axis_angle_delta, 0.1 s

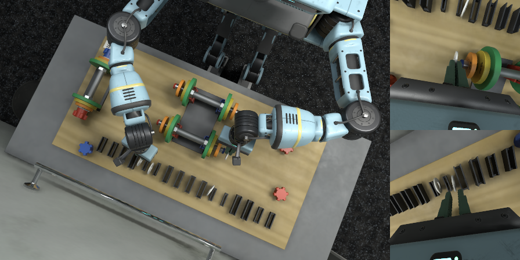R 711 -163 99, 27 -5 -96, -15 -99 0, 15. L 573 120 111, 34 0 -94, -1 -100 0, 4. Base. Camera 664 36 1160, -10 -5 -99, -40 92 -1

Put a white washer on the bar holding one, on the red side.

right position: 0.8 0.0 -1.0; rotation: -0.60 -0.74 -0.30 0.3
left position: -0.4 -0.3 -0.2; rotation: -0.85 -0.52 0.03 0.3; gripper: 0.0
base: 0.0 0.0 0.0
